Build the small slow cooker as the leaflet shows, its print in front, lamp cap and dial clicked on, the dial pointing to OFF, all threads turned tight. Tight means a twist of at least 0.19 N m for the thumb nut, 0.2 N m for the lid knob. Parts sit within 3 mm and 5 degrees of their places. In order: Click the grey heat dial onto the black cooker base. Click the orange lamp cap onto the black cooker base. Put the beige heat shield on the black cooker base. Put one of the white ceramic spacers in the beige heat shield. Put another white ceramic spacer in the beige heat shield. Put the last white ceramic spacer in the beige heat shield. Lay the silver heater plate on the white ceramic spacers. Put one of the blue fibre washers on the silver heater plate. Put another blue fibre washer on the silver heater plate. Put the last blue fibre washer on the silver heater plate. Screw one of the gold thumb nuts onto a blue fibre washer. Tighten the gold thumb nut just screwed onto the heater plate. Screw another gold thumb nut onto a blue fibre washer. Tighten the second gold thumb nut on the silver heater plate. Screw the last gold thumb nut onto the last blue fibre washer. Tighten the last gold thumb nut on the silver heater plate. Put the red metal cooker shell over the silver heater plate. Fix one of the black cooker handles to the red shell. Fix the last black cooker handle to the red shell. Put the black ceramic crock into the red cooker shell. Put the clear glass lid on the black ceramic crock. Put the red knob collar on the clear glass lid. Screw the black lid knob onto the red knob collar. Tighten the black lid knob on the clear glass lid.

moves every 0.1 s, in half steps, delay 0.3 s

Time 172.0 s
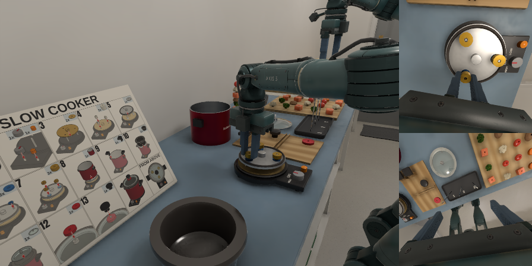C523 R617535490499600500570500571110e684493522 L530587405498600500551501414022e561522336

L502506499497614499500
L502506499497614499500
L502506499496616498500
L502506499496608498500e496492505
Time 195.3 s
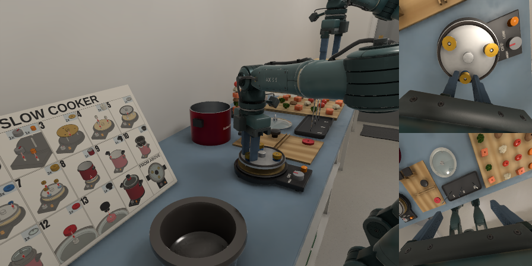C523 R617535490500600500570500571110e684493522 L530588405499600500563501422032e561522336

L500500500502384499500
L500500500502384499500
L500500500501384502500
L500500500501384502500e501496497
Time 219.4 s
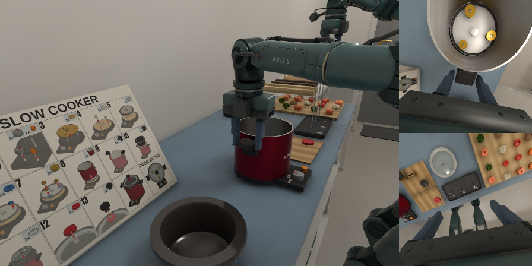C523 R617535490500600500570500571110e684493522 L525571389500600501582500443049e567519326

L511466579498452501500
L513486594497438502500
L514496603496432501500
L515500604497432499500
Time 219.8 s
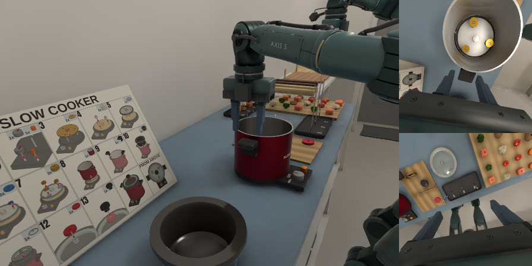C523 R617535490500600500570500571110e684493522 L526561396499600500590501456046e563516333

L515500604498434501500
L515502604498432501500
L516506602498428501500e481492596
L515512600497424499500e489492593
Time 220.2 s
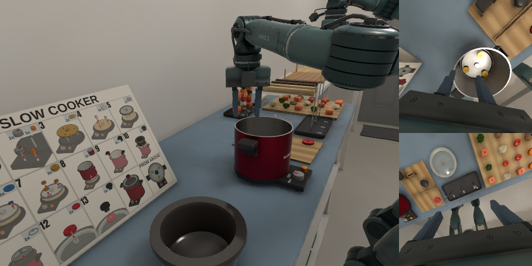C523 R617535490500600500570500571110e684492522 L530560418500600498600500502046e555515351

L514522596497420499500
L515532588498422501500
L511546579500442500500
L509560568500466500500
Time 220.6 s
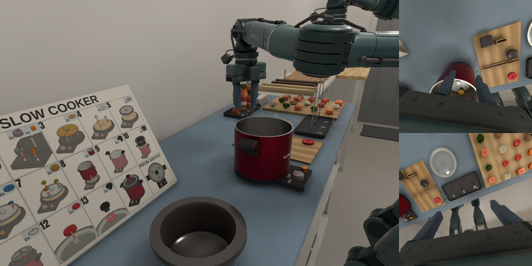C523 R617535490500600500570500571110e684492522 L534562440503600496585500553046e552515372

L508578552500484500500
L504586536501496502500
L502570518e505526518
L500546507e503516508
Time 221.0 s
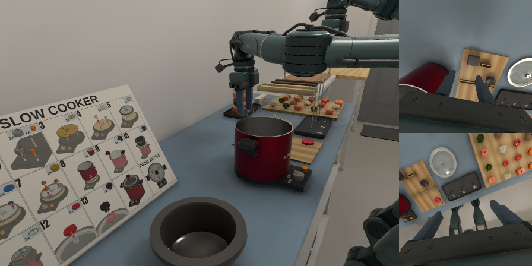C523 R617535490500600500570500571110e684492522 L536573456505600496560500580046e553520386

L501522502e501506497
hold
hold
hold
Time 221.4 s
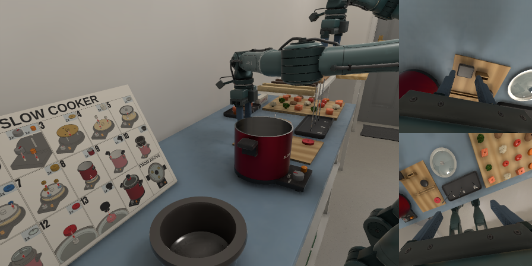C523 R617535490500600500570500571110e684493522 L537587460504600497560500580046e554524389

L500508500
L498518501
L498526501
L499528498
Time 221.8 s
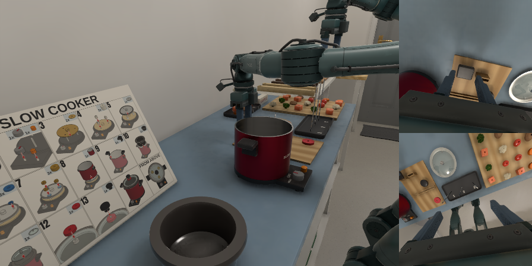C523 R617535490499600500570500571110e684493522 L537587459504600497560500580046e554524389

L499524498
L499518498
hold
hold
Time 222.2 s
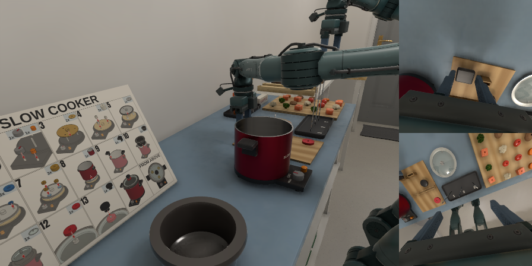C523 R617535490500600500570500571110e684493522 L537592459504600497560500580046e554527389

L501500502500500500460
L501500502500500500460
L500500500500498500460
L500500500502498499490
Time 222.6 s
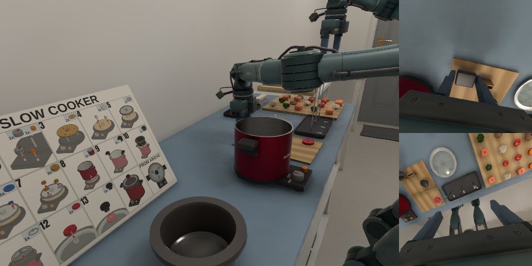C523 R617535490500600500570500571110e684493522 L537594459504600497560500580046e555528389

L500500500502500499490
L500500500500500500490
hold
hold
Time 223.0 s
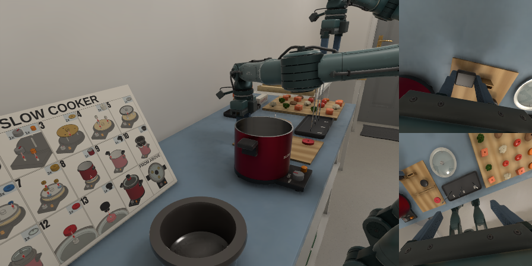C523 R617535490500600500570500571110e684493522 L537594459505600497559499580041e554528389

hold
hold
L500498500503500505500
L502496499505500508500
L501488497504500507500
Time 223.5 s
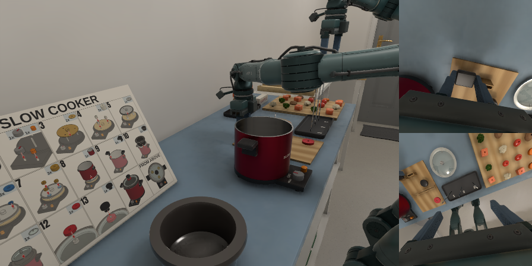C523 R617535490500600500570500571110e684493522 L537594459504600497559500580041e554528389

L500480500
L500474500
L500472500
L500472500
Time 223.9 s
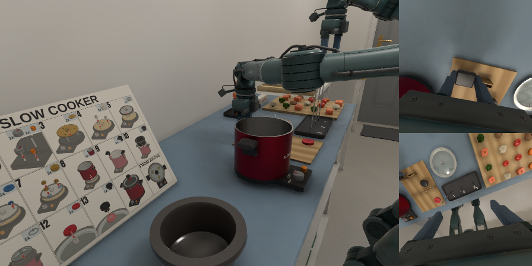C523 R617535490500600500570500571110e684493522 L537591459500600500559500581041e554527386

L501476502
L500486500
L500496500
hold
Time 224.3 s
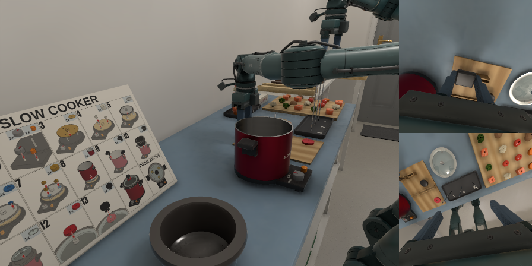C523 R617535490500600500570500571110e684493522 L537586459500600500559500581041e554524386

hold
hold
L502480499
L506460494500502500500e497476492
L516438480502508499500
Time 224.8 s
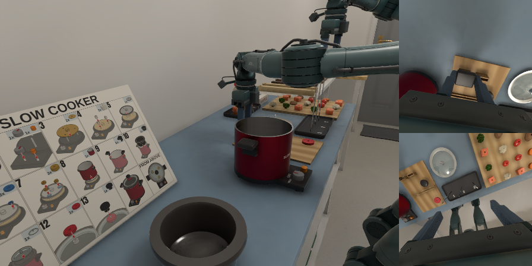C523 R617535490500600500570500571110e684493522 L537585459500600500559500581041e553524386

L524434468500520500500
L526446464499546498500
L525460465499574498500
L526470464499588498500
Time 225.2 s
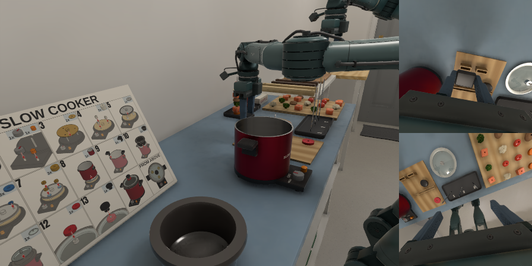C523 R617535490500600500570500571110e684492522 L540574456500600501565500576041e553519381

L532476460499588498500e500486460
L535478455499588498500
L536478453499590498500
L537478450501590497500
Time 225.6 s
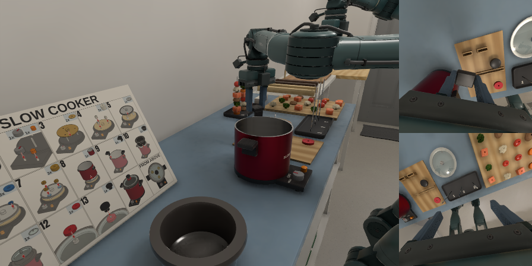C523 R617535490500600500570500571110e684493522 L546567448500600500596500528041e552516372

L537482450499586498500
L530486459499570498500
L522490471499550498500e504494473
L512494485500528500500e503490486
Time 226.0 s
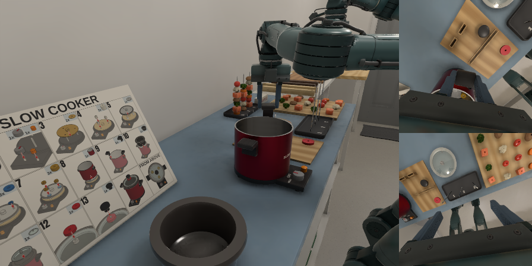C523 R617535490500600500570500571110e684493522 L553562437500600500593500464041e553516362

L504498495500510500500e501494494
hold
L498500501
L500500500
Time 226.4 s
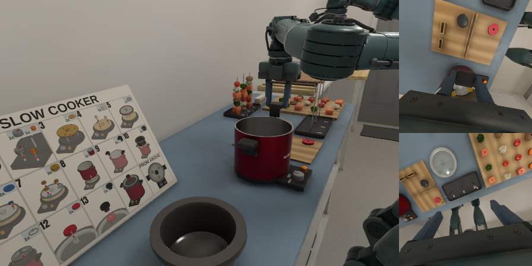C523 R617535490500600500570500571110e684493522 L556561433500600500582500442041e553514358

L497504492
L493508485502500499500
L492514484
L495518489
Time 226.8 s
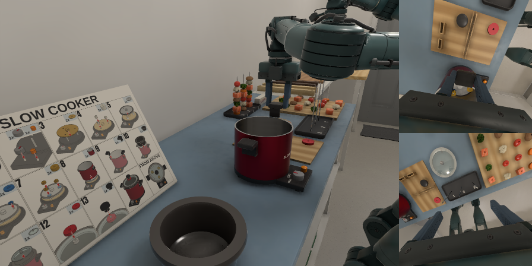C523 R617535490500600500570500571110e684493522 L556561433500600500582500443041e553515358

L499520496
L500516500
L500514500
L500514500
